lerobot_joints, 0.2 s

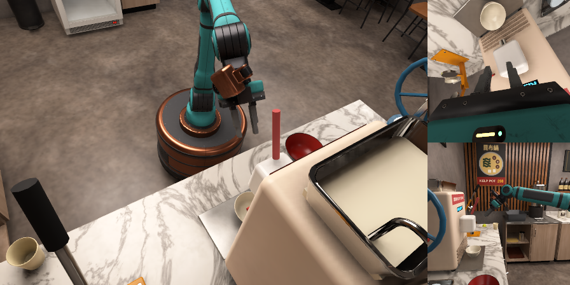R joints -17 -1 82 16 59 -11, 731 265 338, 54 41 -74, -48 87 14, 33. Camera 1220 239 871, -62 -7 -78, -24 97 10
{"j1.pos": -17.5, "j2.pos": -0.6, "j3.pos": 81.6, "j4.pos": 15.7, "j5.pos": 59.0, "j6.pos": -11.3, "grip.pos": 30}

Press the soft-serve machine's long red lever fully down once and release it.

{"j1.pos": -16.7, "j2.pos": 1.2, "j3.pos": 72.5, "j4.pos": 18.3, "j5.pos": 66.3, "j6.pos": -19.7, "grip.pos": 30}
